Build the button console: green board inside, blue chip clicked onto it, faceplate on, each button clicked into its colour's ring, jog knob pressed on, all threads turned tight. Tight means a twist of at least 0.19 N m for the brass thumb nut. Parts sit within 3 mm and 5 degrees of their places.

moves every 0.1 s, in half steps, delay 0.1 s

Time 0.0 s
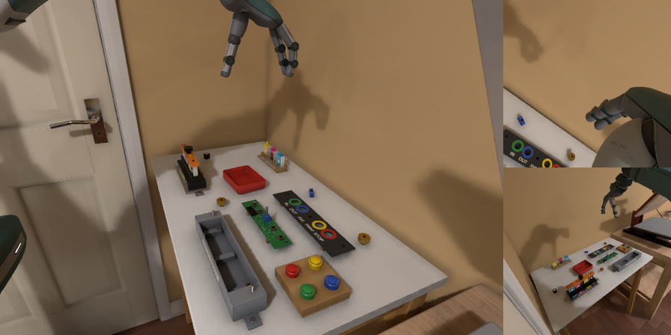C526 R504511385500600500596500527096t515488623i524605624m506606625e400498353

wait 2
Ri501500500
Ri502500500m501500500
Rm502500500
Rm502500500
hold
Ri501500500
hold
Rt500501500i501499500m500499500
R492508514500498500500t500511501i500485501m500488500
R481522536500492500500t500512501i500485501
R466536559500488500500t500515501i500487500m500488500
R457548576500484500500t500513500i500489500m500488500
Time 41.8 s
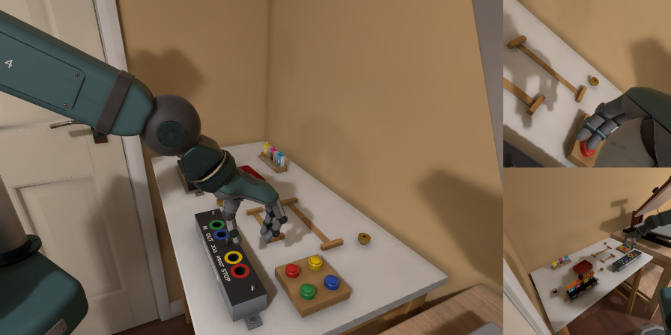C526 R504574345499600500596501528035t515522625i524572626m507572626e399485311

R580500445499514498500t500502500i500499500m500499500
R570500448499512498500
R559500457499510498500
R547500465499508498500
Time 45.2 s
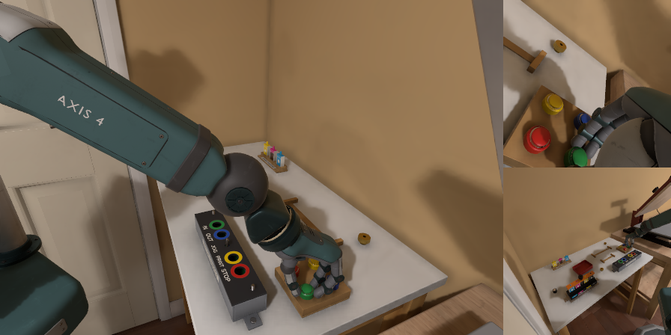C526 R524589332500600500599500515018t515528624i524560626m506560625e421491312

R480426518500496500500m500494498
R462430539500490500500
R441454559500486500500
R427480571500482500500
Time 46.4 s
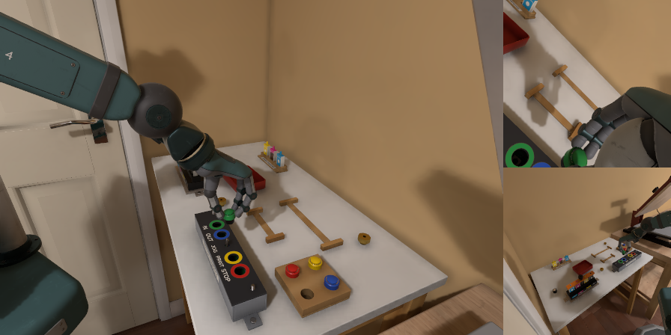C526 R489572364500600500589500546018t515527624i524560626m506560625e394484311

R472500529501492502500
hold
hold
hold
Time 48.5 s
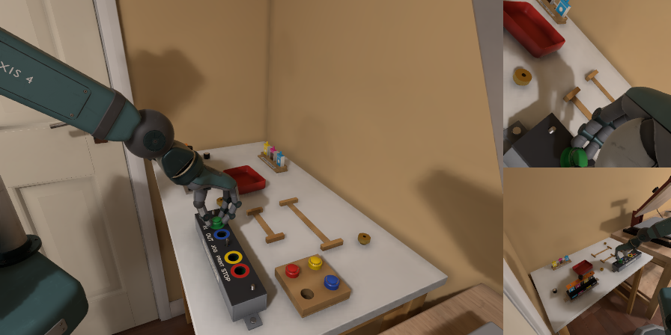C526 R484583371499600500585501552018t514527624i524560625m506560625e397485314

Rt501496500i499505500m500504500
Rt500494500i500510500m500510500
R500496500t500495500m500509500
R500480500t501500500i500505500m500506500
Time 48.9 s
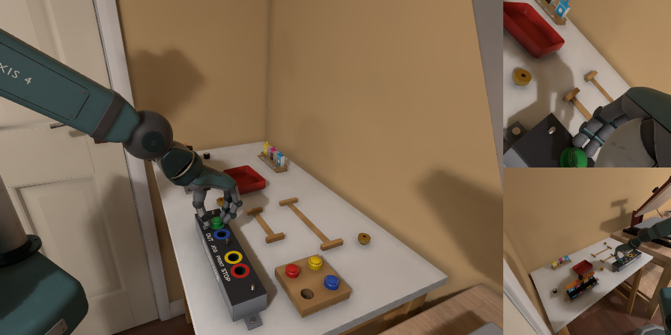C526 R484583371500600501585499552026t515523624i524565626m506564625e397485314

R503468501498500501500t501502500
R521474509
R538492516
R533508514t500501500
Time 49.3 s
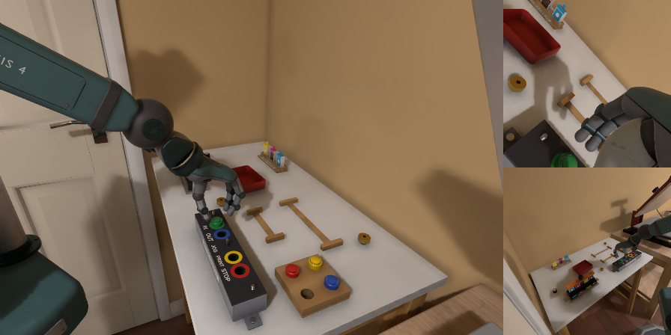C526 R485579372500600500585500552032t515523624i524570626m506570625e396485313

R512518505
R499524498
R499530498
R500532500
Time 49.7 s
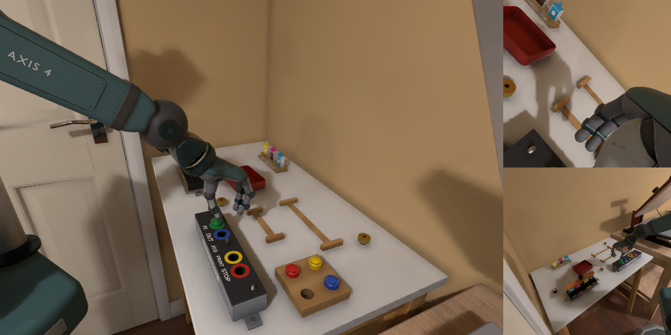C526 R489580374500600500585500552031t515524624i524570626m506570625e400485316

hold
R499530498
hold
R501526497
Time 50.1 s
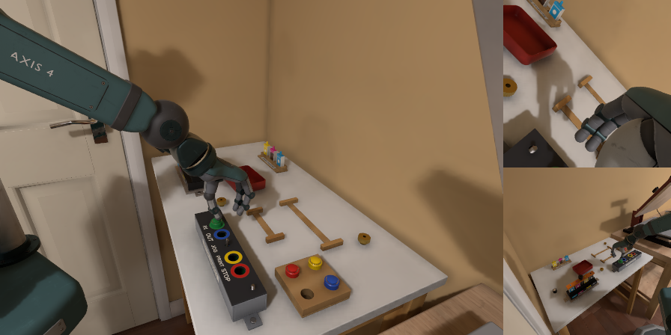C526 R489581374499600499585501552031t514524624i524570626m506570625e401485316

R501510497t502500501
R504490495501502497500
R524470478503508496500
R548456458503514496500
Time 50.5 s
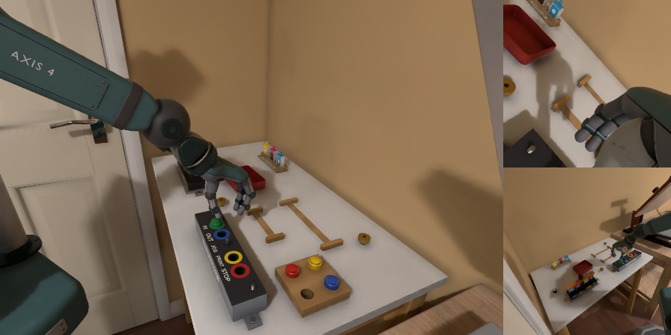C526 R490579374499600499586501551031t516524624i524570626m506570625e401486316

R571470441501520497500
R584490432500522500500t499500500
R590500426500522500500
R590500422499522498500
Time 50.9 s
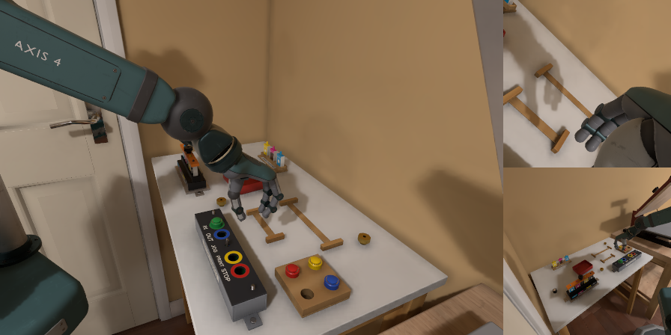C526 R504574362499600500592500539031t516524625i524570626m506570625e404486315

R590500422499520498500
R590500422499520498500
R585500426500518500500
R577502433500516500500
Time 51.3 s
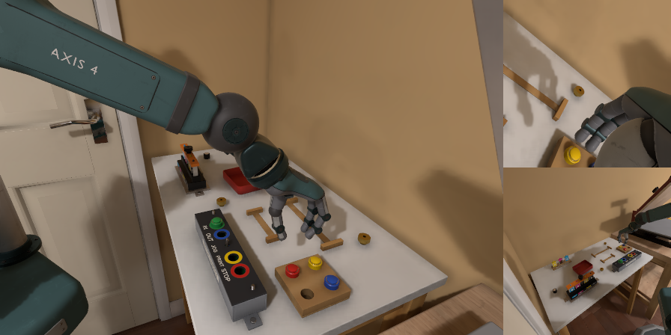C526 R524574346499600500597501524031t515524625i524570626m506570625e417490315

R563500443499512498500
R549500455499508498500
R527500474
hold
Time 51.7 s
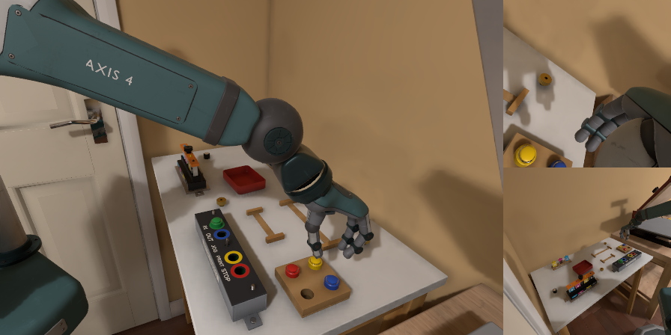C526 R535574337500600500598500518031t515524625i524570626m506570625e424493314

R501500497
hold
hold
R499508498
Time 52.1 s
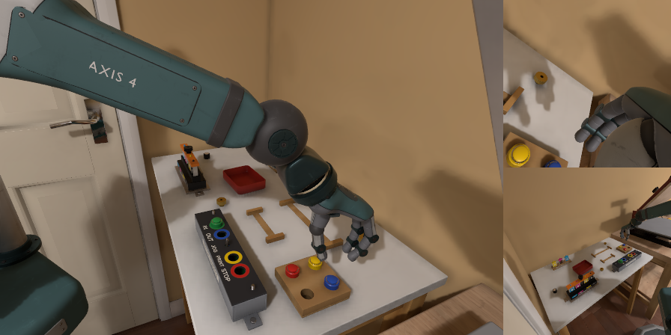C526 R535574337500600500598500517031t515524625i524570626m506570625e425493314

R499518498500502500500
R501532497
R502540499
R500546500
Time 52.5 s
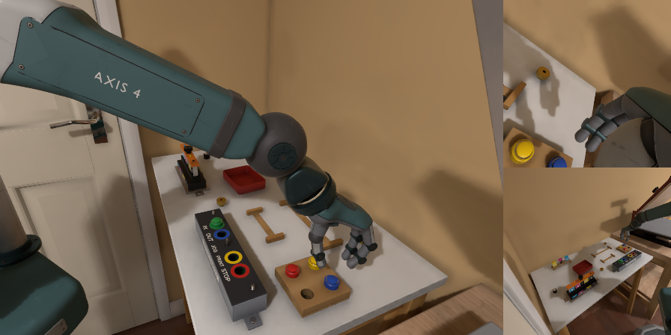C526 R535579336500600500599500517031t515524625i524570626m506570625e426494314

R500546500500500500500
R500538500
R500528500
R499518498
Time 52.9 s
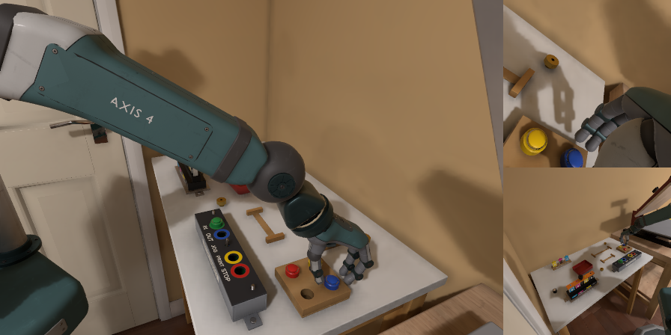C526 R535587336500600500599500517031t515524625i524570626m506570625e429496314

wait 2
R500500500
Rt500505500i500494500m500495500
hold
Rt500506500i500494500m500495500
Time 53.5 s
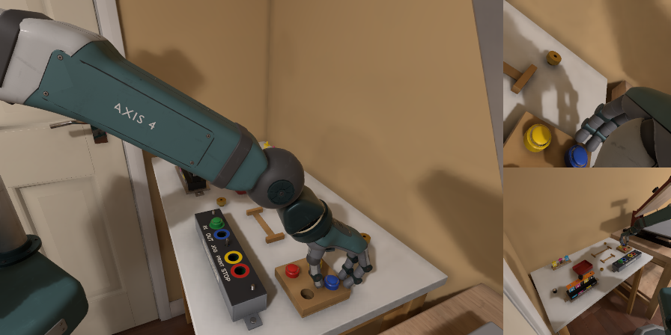C526 R535589336500600500599500517030t515524625i524569626m506569625e430496314

Rt500505500i500501500m500495500
Rt500505500m500495500
Rt500500499m500495500
Rt500504499i500496499m500498499
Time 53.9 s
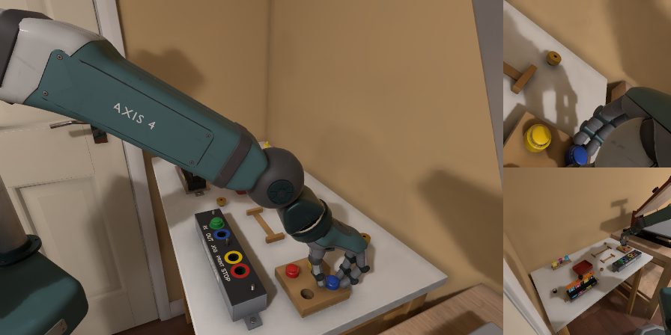C526 R535589336500600500599500517021t515529625i524566626m506564626e430496314

Rt500509497i500493498m500497497
Rt501515496i499491498m500495497
hold
R500496500
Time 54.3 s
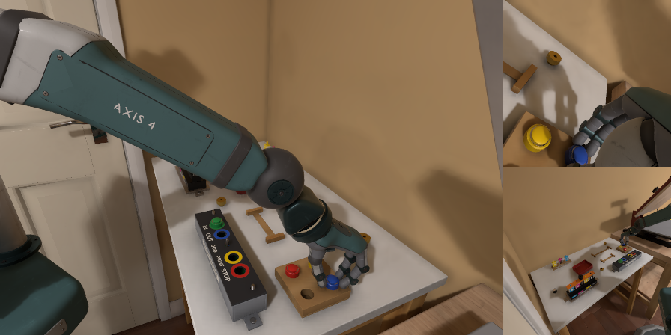C526 R535589336500600500599500517018t515530624i524564625m506563625e430496314

R500472500t501511497m500495498
R496444502t501508498i499495499m500496499
R477428512500496500500
R453430526500494500500
